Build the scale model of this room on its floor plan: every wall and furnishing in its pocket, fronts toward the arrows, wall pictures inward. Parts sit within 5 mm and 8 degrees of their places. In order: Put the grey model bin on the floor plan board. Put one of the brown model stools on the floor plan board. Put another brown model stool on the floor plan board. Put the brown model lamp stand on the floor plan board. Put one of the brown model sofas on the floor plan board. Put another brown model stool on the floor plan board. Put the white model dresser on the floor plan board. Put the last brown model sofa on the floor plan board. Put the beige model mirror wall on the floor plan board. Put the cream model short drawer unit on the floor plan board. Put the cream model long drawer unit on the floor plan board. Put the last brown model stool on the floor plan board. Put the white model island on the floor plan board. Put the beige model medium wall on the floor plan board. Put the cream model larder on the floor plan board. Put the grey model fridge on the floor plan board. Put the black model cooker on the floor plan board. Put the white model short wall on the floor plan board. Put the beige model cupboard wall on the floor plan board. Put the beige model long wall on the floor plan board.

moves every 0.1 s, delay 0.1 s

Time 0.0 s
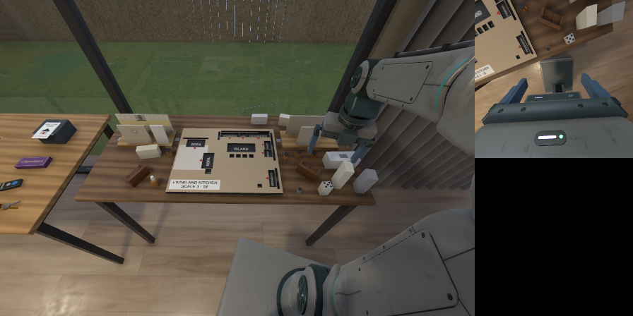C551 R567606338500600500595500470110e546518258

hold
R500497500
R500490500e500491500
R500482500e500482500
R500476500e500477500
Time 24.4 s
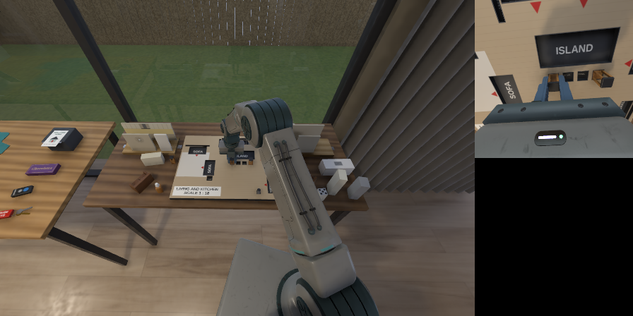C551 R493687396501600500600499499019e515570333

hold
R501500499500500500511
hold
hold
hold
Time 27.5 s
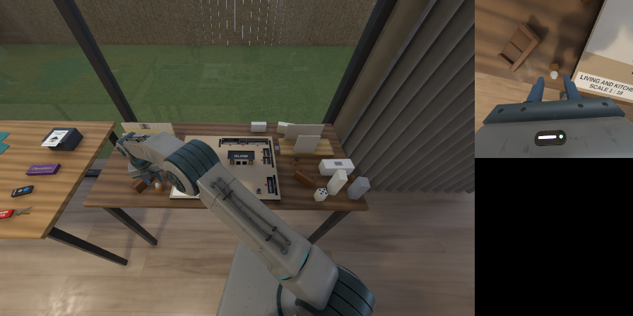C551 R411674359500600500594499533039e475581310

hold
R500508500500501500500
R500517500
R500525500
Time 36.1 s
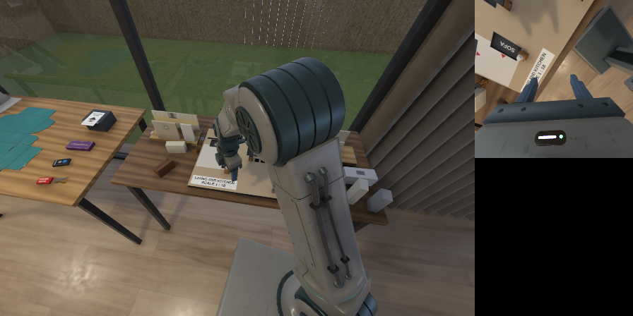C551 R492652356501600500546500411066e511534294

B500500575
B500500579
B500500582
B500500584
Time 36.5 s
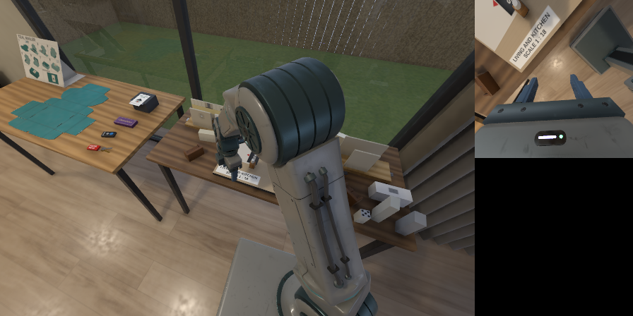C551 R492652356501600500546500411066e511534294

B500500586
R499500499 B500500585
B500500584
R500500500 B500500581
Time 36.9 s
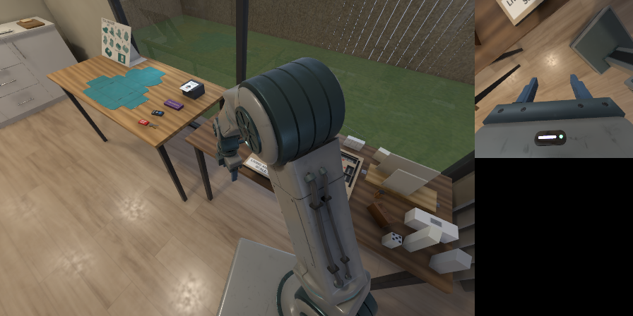C551 R492652356501600500546500411066e511534294

B500500577
B500500572
B500500567
R501499500 B500500560
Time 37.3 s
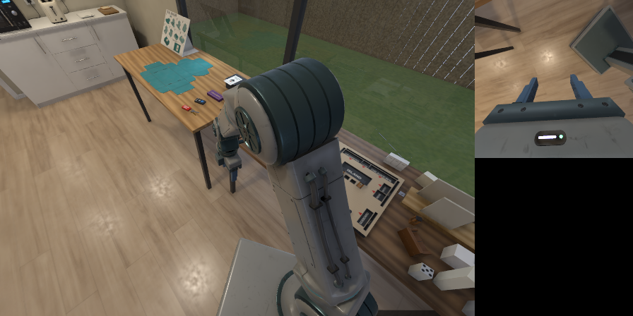C551 R492652356501600500546500411066e511534294

B500500553
B500500544
R501500500 B500500536
B500500527
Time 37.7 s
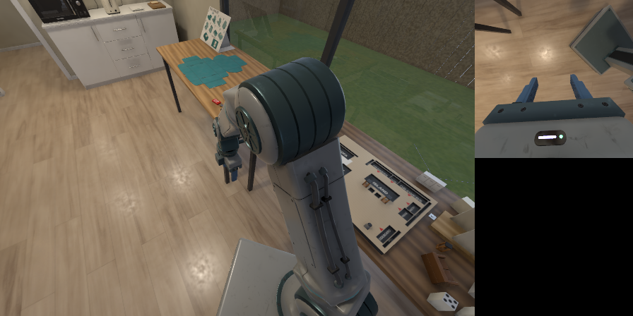C551 R492652356501600500546500411066e512533294

B500500517
R501500501 B500500508
B505500501
R501500500 B514500499
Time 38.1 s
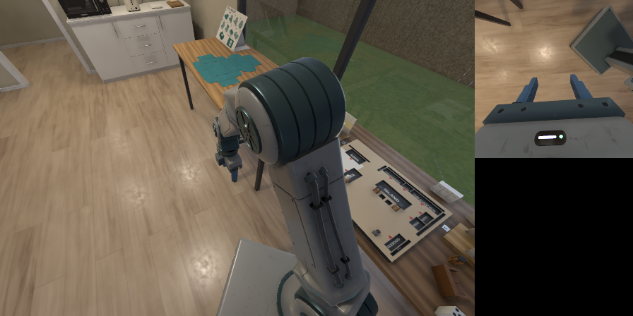C551 R493652356501600500546500411066e513534295

B527500499
B539500500
B549500500
B557500500
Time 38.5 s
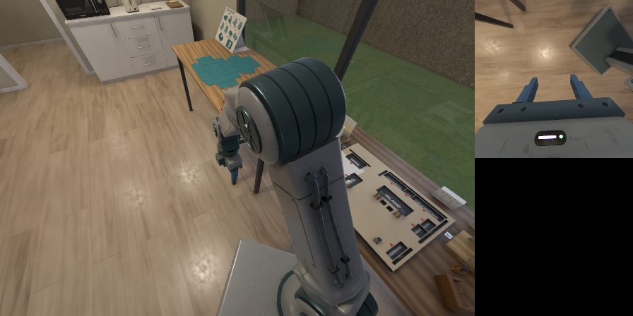C551 R493652356501600500546500411066e513533298

B563500500
B566500500
B567500500
B565500501
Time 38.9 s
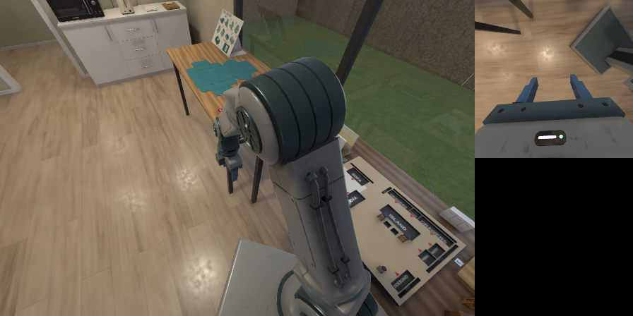C551 R493652356501600500546500411066e513533298

B561500501
B555500501
B546500500
B536500500
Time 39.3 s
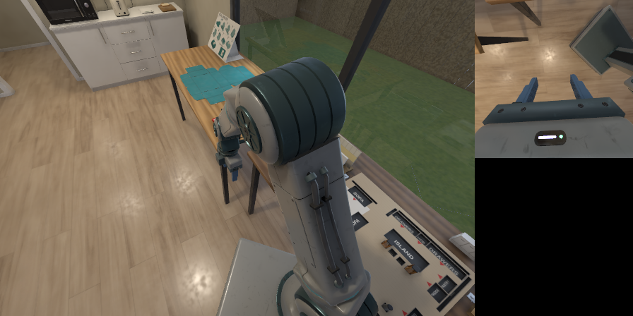C551 R492652356501600500546500411066e512533294

B524500500
B512500500
B503500495
B499500484
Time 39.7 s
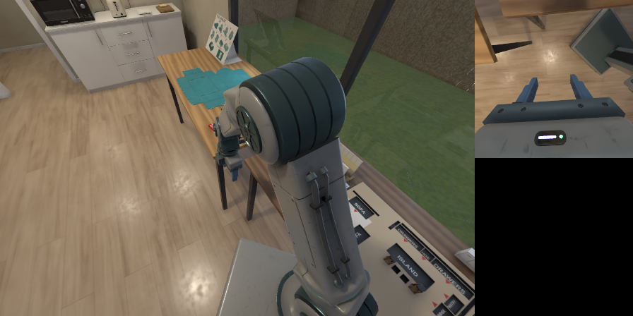C551 R492652356501600500546500411066e512533294

B499500468
R502500501 B500500452
R502500501 B501500440
B500500431
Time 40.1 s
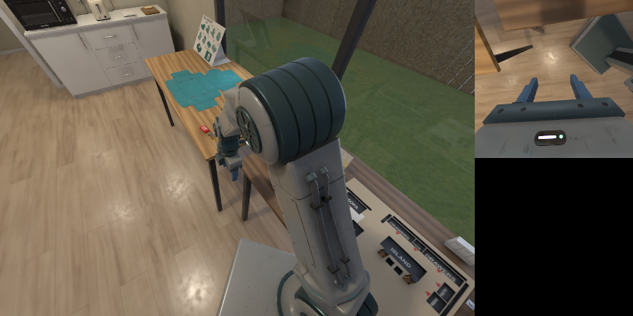C551 R493652356501600500546500411066e514533295

R501500500 B500500426
R501500500 B500500424
B500500425
B500500429
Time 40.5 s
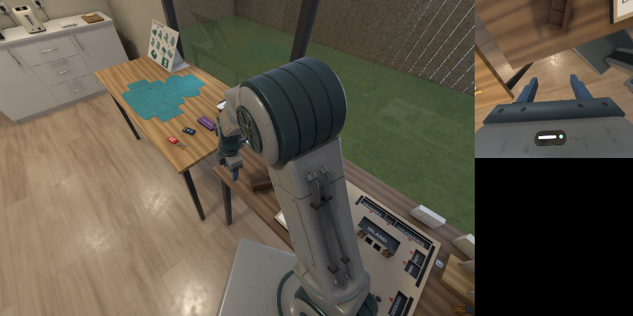C551 R493652356501600500546500411066e514533295

B500500436
B500500447
B500500460
R499500499 B500500475
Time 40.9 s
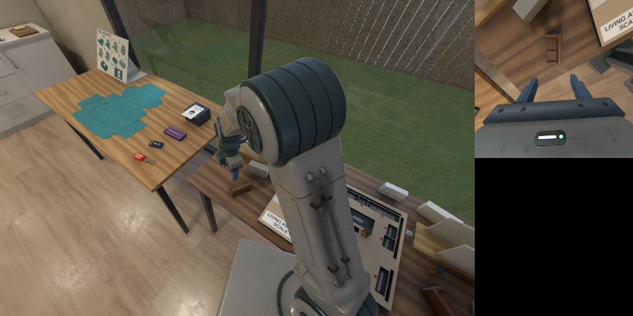C551 R493652356501600500546500411066e513533295

B500500490
R498500499
hold
hold
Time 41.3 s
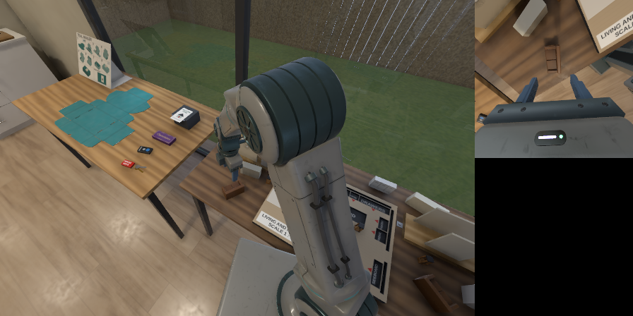C551 R492652356501600500546500411066e512533295

hold
hold
R501510501
R502520501
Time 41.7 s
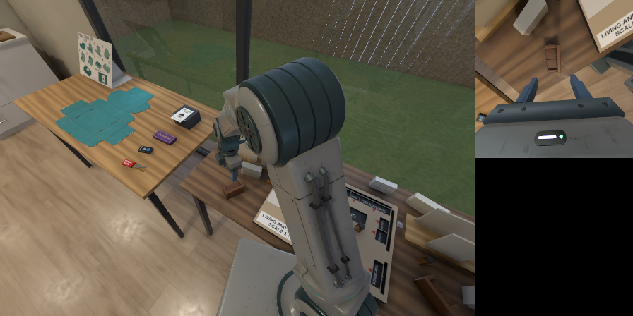C551 R492652356501600500546500411066e512534296

R503529502500501500500
R503532502
R504534502
R504533502
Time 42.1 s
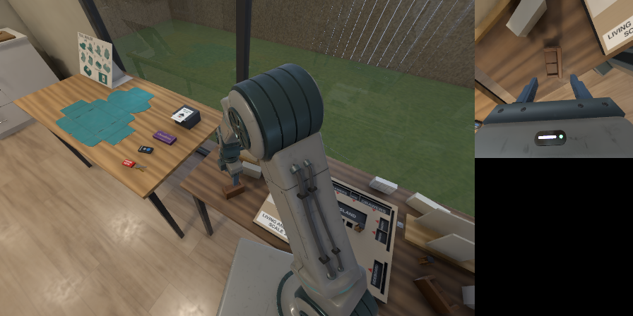C551 R494665357501600500545500411066e509540303

R503528502
R502521502500501500500
R502511501
hold
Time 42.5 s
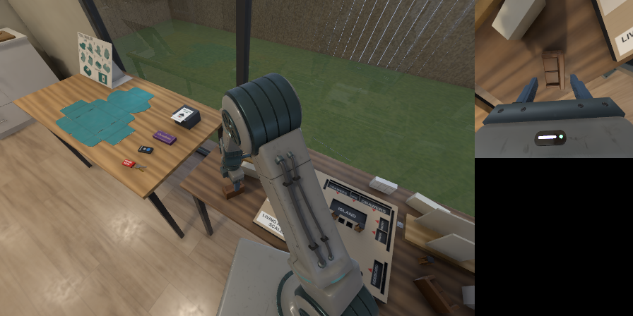C551 R495676358501600500545499411066e507545309

hold
hold
R500507500
R500516500501499501500
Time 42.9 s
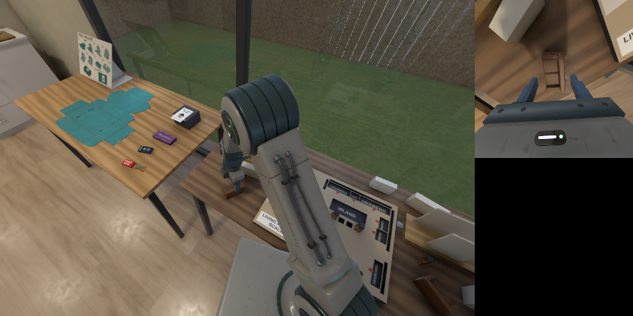C551 R495676358501600500545500410066e507546309

R500523500
R500525500500500500500
R500522501
R500517500
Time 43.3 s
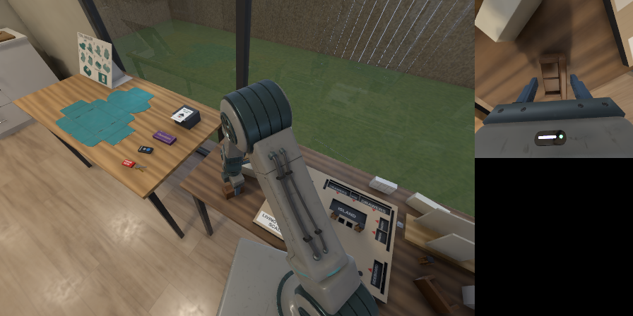C551 R495684358500600501545500411066e505550313

R500510500
R500505500
hold
hold
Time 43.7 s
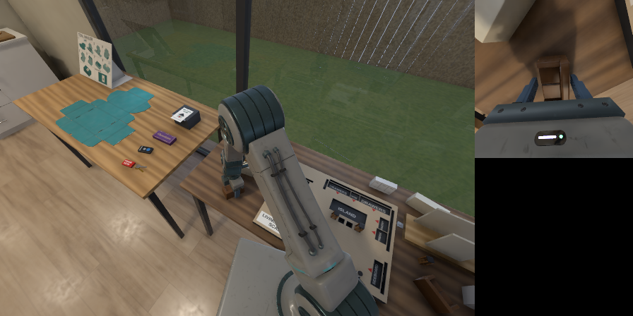C551 R495690358500600500545500411066e504554316

R500500500500500500471
hold
hold
hold
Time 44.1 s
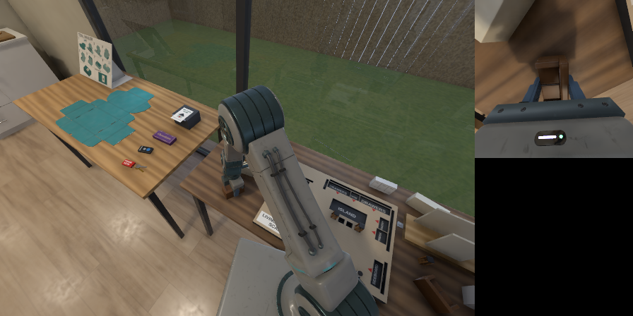C551 R495690358500600500545500411050e504554316

hold
hold
R508494498500499500500
R517487495500497500500
R531481491500494500500
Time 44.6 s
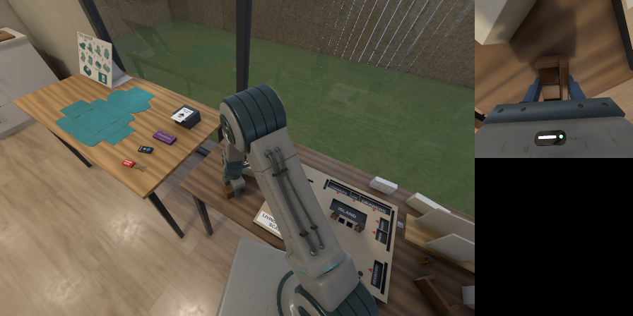C551 R498687357500600500547500412050e507551315

R542479487500491500500
R551478485500490500500
R556478483500489500500
R557479483500489500500
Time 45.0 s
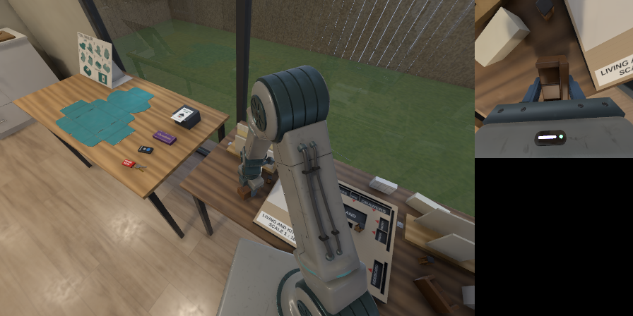C551 R518678351500600501559501419050e523541311

R558480482499489500500
R557482482499488500500
R557484483500488499500
R557488483500489499500
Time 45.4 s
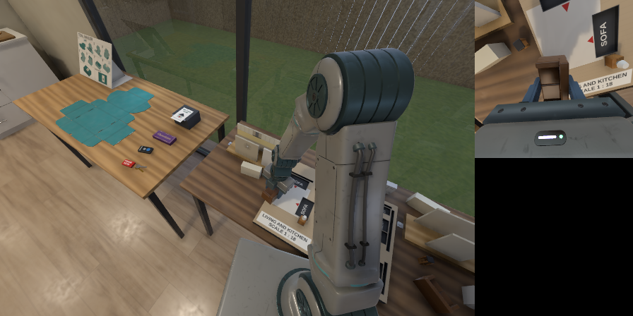C551 R539672344500600500570501429050e536534306

R557491483499489499500
R554495484499490500500
R548499485500491500500
R536506489500493500500
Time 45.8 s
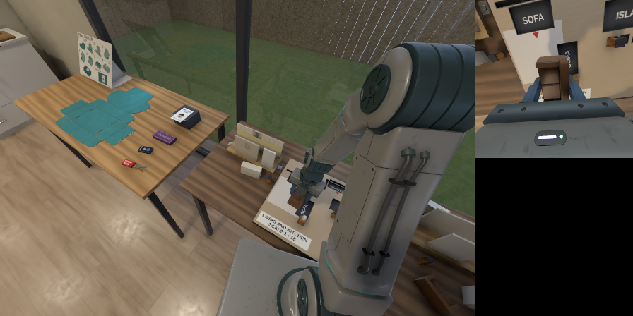C551 R562668337500600500580500441050e551530300

R523512493500495499500
R510516498
R503516499
R500510500
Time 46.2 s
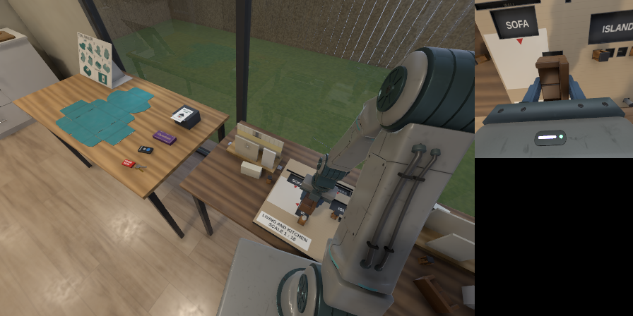C551 R571675334500600500584500446050e560534304

hold
hold
hold
R500504500
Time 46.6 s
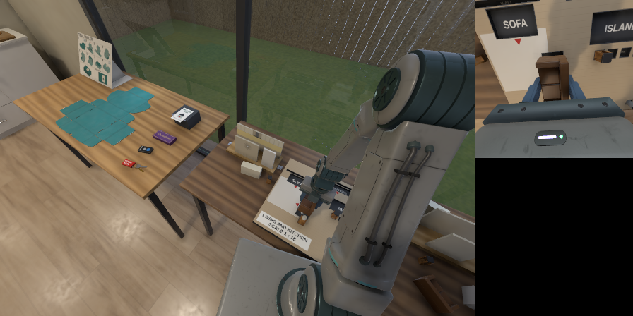C551 R571675334501600500584500446050e560534305

R500508500
R500515500
R501519500
R501519500
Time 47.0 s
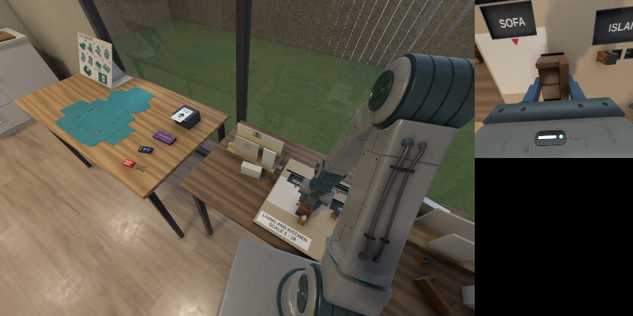C551 R571681334500600500584499446050e562538310

R500515500
R500510499
R500507500
R500505500
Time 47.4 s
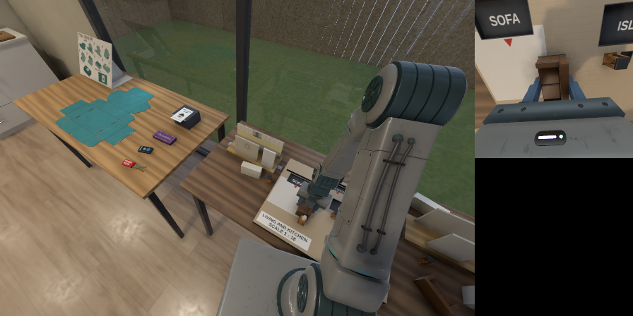C551 R571686334500600500584500446050e563542314

R500504500
hold
hold
R500501500500500500510
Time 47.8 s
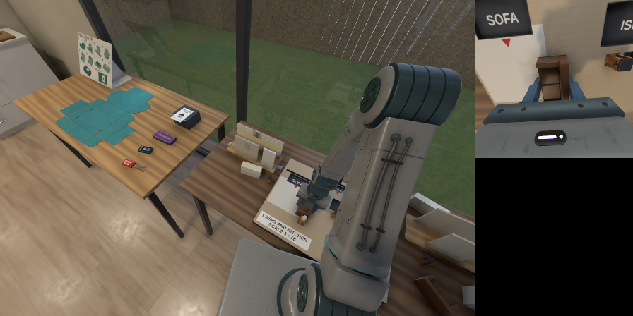C551 R571687334500600500584500446050e564543315

R500501500500500500506
hold
hold
hold
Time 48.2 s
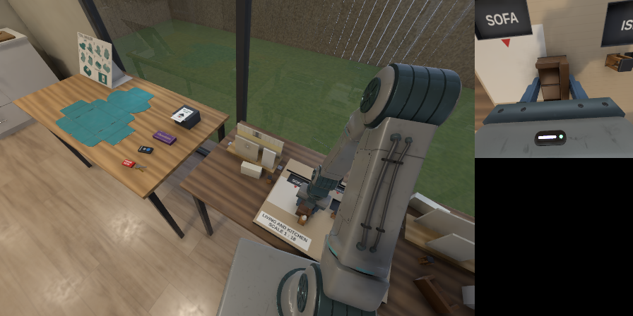C551 R571688334500600500584500446056e564543315

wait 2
R500490500
R500480500
R500471500
R500469500
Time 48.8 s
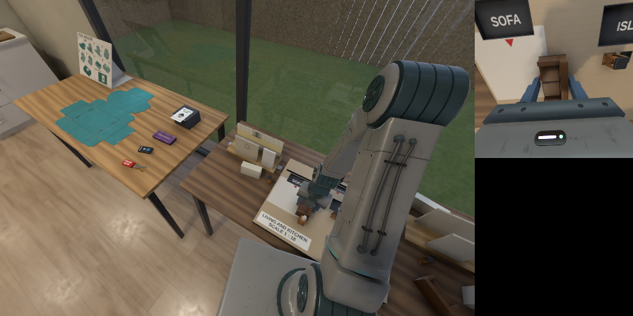C551 R571684334500600500584500446056e563540312

R496473504500499500500
R490480510500498500500
R480488521499496500500
R472495530500495500490
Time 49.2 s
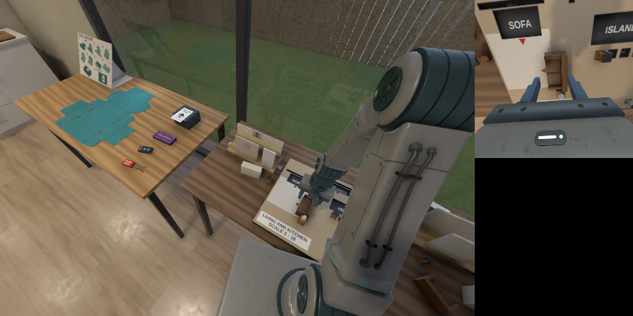C551 R568672337500600500585500447056e556533303

R466501535500494500500
R463504537500493500475
R462508539500492500500
R462510539500493500497
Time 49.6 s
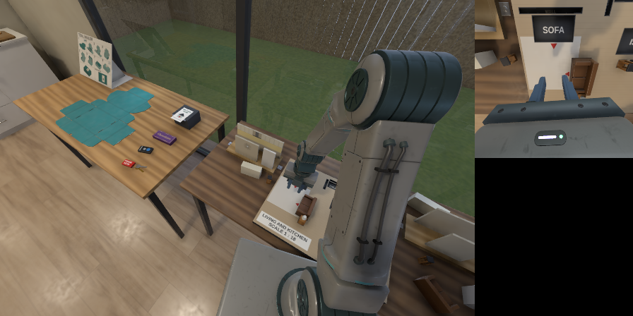C551 R554672352501600500590499455031e547537311

R465511536500493501500
R468511533501494501500
R477510524501496500500
R485508515500497500500
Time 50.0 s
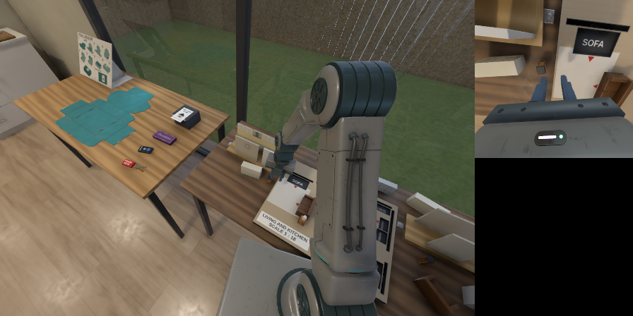C551 R539677367500600500593500464028e540545320

R494504507
hold
R500499500501500500500
hold
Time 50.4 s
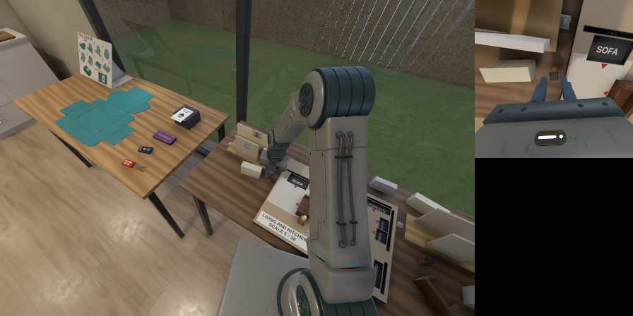C551 R537679370500600500594499466028e540546321

R500500500
R500502500
R500510500
R500519500
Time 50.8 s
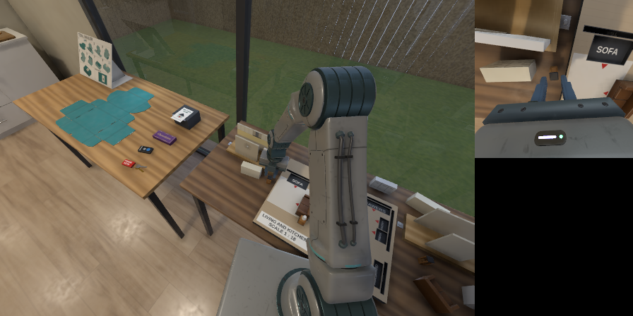C551 R537679370500600500594500466028e539547322

R501524500
R501521500
R500514500
R500508500
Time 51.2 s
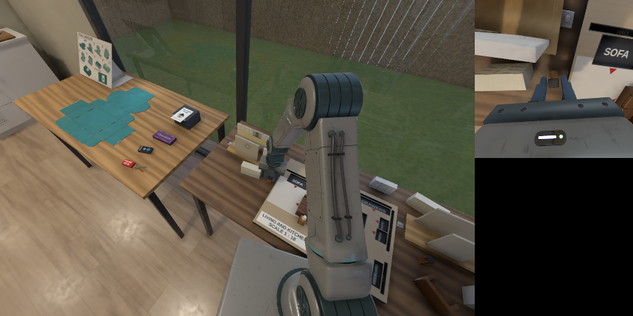C551 R537687370501600500594500466028e539552326

hold
hold
R500499499500500500484
hold
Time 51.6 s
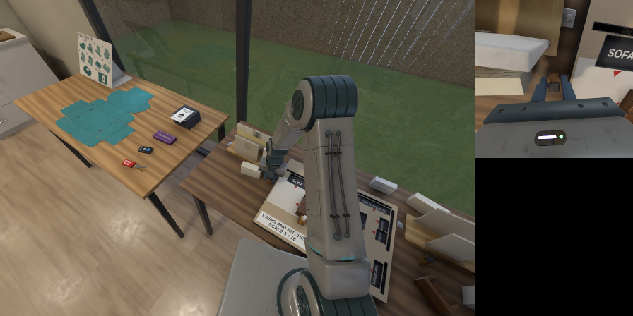C551 R537689370500600500594500466028e539553327

R500500500
hold
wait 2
R500493500
R501486499500499500500
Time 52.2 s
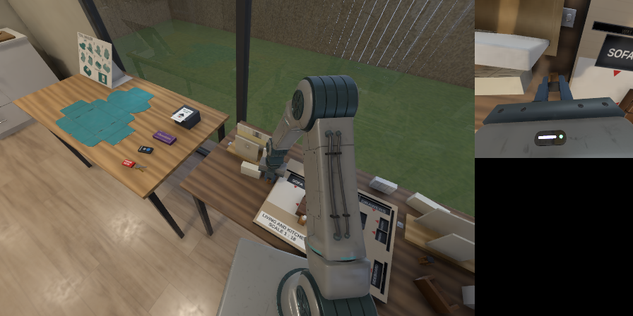C551 R537689370501600500594500466019e539553327

R506480495500496500500
R514477490500492500500
R527474482500486500500
R538473473500479500500
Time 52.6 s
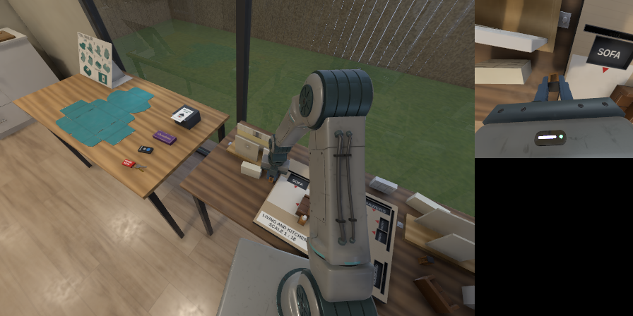C551 R541680367501600500597500474019e545545320

R546473467500474500500
R550473465499472500500
R551475464499471500500
R552478464500471500500
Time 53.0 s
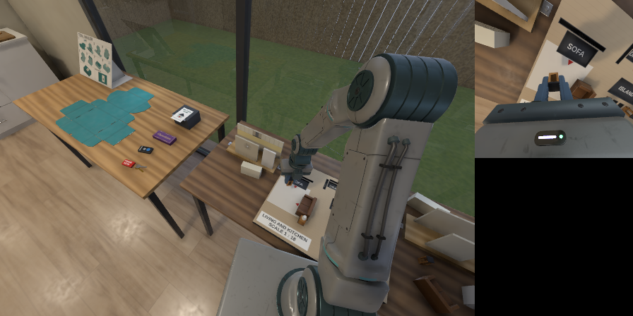C551 R560669353500600500599500512019e560534305

R552482464500471500500
R551486464500471500500
R551493464500471500500
R551500463499471499500
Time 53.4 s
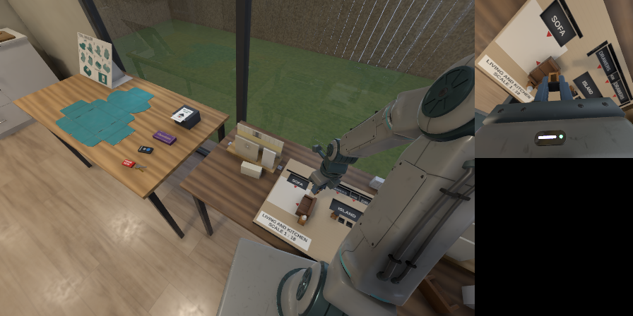C551 R582662338500600500586500551019e572529289

R550509465499472499500
R545519469500475500500
R533532477500482500500
R520541486500488499500
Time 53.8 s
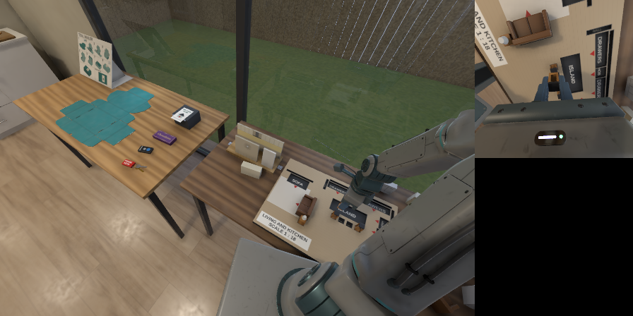C551 R601667323499600500561501580019e586533285

R509536495
R503524499
R500511499
R500503500500500500500
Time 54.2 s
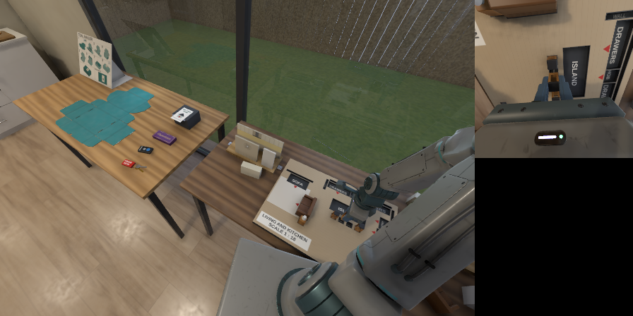C551 R605680321500600500554500584019e592539291

R500500500
hold
hold
hold
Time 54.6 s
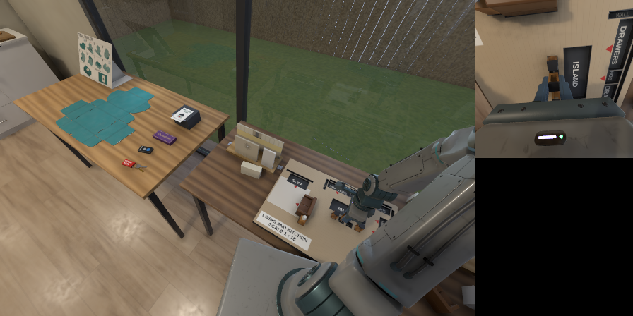C551 R605681321500600500554500584019e592540292

hold
R499499501
hold
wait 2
R500506499
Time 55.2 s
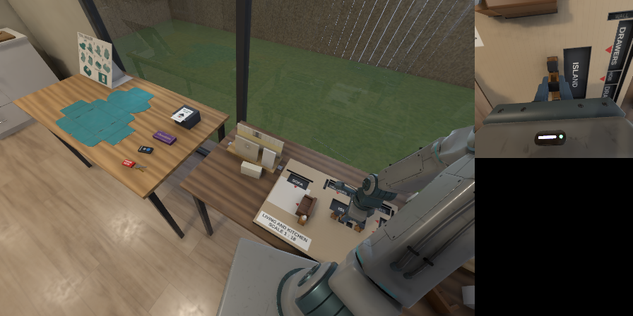C551 R605681321500600500554500584019e592540292

R500511499
R500512500
R500510500
R500508500
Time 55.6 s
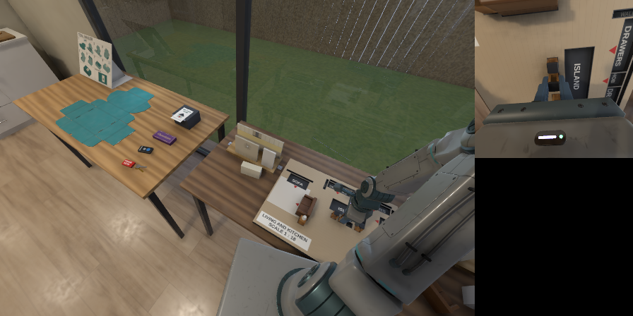C551 R605685321500600500554500584019e593543295

R500507500
R500504500
hold
hold
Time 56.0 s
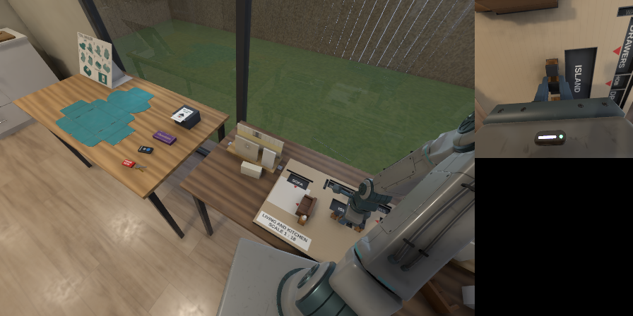C551 R605687321500600500555500584019e594544297

R500500500500500500511
hold
hold
hold
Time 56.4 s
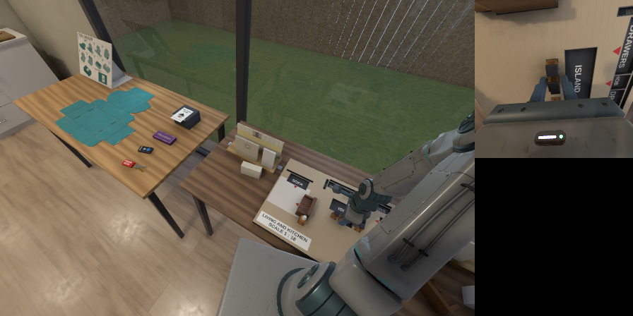C551 R605687321500600500555500584030e594544297

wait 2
R500491500
R500482500
R502476500
R505476503
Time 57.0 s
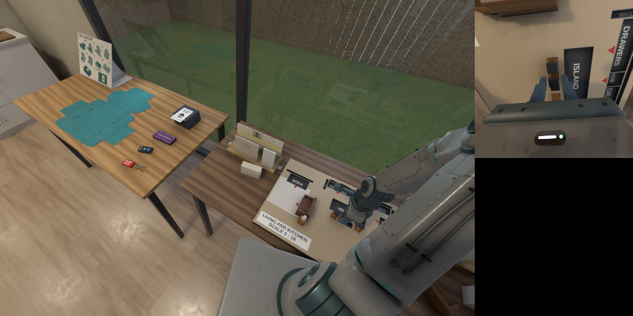C551 R605681321500600500554500584030e592540292

R514480510
R524484516
R536489524
R545493530500499500505
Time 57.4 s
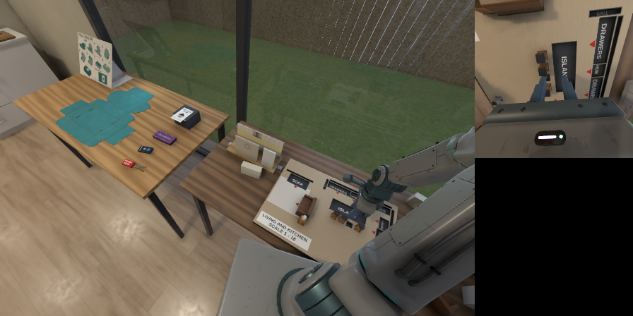C551 R615673327500600500555500584030e595539287

R548497532
R549499532500500500508
R549501533
R549503533
